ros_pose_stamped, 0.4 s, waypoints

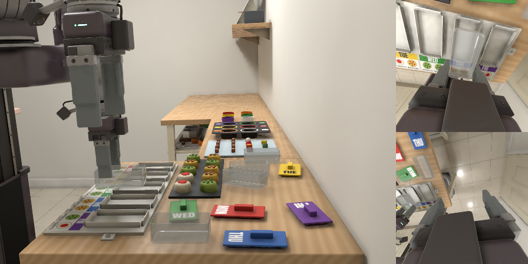R 314 -433 265, 1 0 -100, 0 -100 0, 94. L 204 -97 93, 1 0 -100, 0 -100 0, 55. Base. Camera 489 -948 330, -9 98 -18, 100 9 -4
right_pose: {position: {x: 0.3144, y: -0.4334, z: 0.2653}, orientation: {x: -1.000, y: 0.000, z: -0.003, w: 0.001}}
right_gripper: {position: 0.0940}
left_pose: {position: {x: 0.2040, y: -0.0968, z: 0.0931}, orientation: {x: 1.000, y: -0.001, z: 0.005, w: 0.002}}
left_gripper: {position: 0.0552}
base: {forward: 0.0000, left: 0.0000, turn_left: 0.000}

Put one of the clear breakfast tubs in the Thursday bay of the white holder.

right_pose: {position: {x: 0.3231, y: -0.4334, z: 0.2626}, orientation: {x: -1.000, y: 0.000, z: 0.001, w: 0.000}}
left_pose: {position: {x: 0.2113, y: -0.0964, z: 0.0914}, orientation: {x: 1.000, y: -0.002, z: 0.002, w: 0.002}}
left_gripper: {position: 0.0517}
base: {forward: 0.0028, left: 0.0000, turn_left: 0.000}
